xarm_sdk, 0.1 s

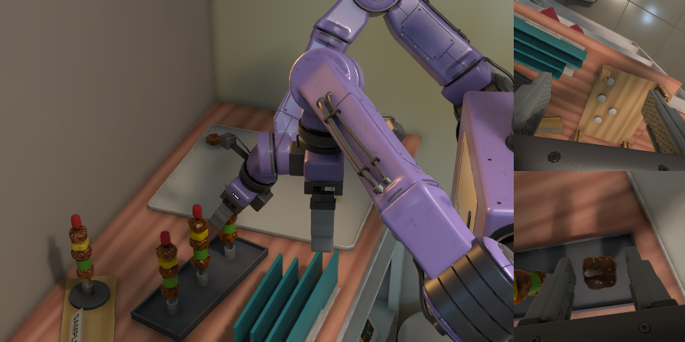R 541 -216 117, 48 -24 -84, -45 -89 0, 53. L 342 165 402, 0 0 -100, 0 100 0, 94. Base. Camera 313 1070 1089, 11 -82 -56, -99 -11 -3
right.set_servo_cartesian([541.4, -216.3, 117.5, -179.9, -32.8, -27.0])
right.set_gripper_position(476)
left.set_servo_cartesian([341.7, 164.7, 402.5, -180.0, 0.0, -179.9])
left.set_gripper_position(850)
base.move(0.0, 0.0, 0.0)

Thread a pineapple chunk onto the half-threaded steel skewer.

right.set_servo_cartesian([525.5, -209.4, 144.3, -179.9, -32.8, -28.5])
left.set_servo_cartesian([341.8, 164.5, 402.3, -180.0, 0.0, -179.9])
base.move(-0.1, 0.0, 0.0)
